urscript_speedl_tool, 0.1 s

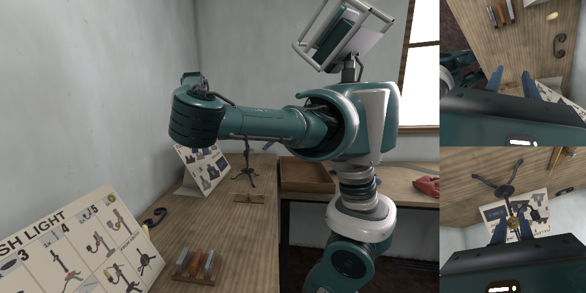R 225 300 1079, -74 66 10, -24 -12 -96, 25. L -75 176 648, 1 100 -1, -74 1 67, 40. Base. Camera 498, -2 25 97, 100 7 0

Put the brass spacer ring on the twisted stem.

speedl(in_tool([-0.015, 0.003, 0.069, 0.03, -0.07, 0.23]), a=5) # right
rq_move(254) # right
speedl(in_tool([0.000, 0.000, 0.000, 0.00, 0.00, 0.00]), a=5) # left
rq_move(161) # left
set_base([0.000, 0.000, 0.00])
